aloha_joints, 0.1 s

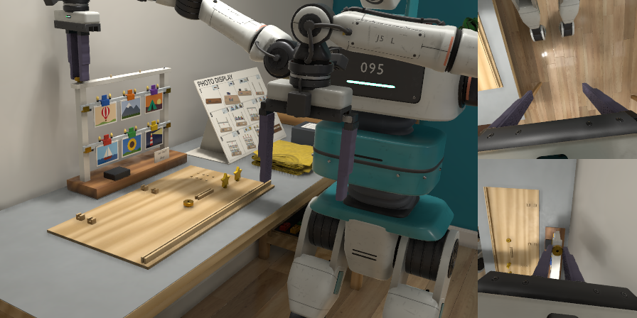R joints 9 115 -20 48 -66 99 -42, 238 -754 332, 0 -1 -100, -8 -100 1, 27. L joints 103 11 -86 85 103 -97 76, 440 -5 262, 0 0 -100, 0 100 0, 128. Torso joints 342. Base. Camera 1202 332 574, -81 -49 -31, -53 85 3
[1.802, 0.185, -1.502, 1.490, 1.790, -1.698, 1.328, 1.00, 0.161, 2.008, -0.350, 0.833, -1.144, 1.728, -0.735, 0.21, 0.342, 0.000, 0.000, 0.000]

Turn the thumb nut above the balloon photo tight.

[1.801, 0.184, -1.503, 1.490, 1.789, -1.697, 1.328, 1.00, 0.181, 2.005, -0.363, 0.850, -1.152, 1.721, -0.308, 0.00, 0.343, 0.000, 0.000, 0.000]
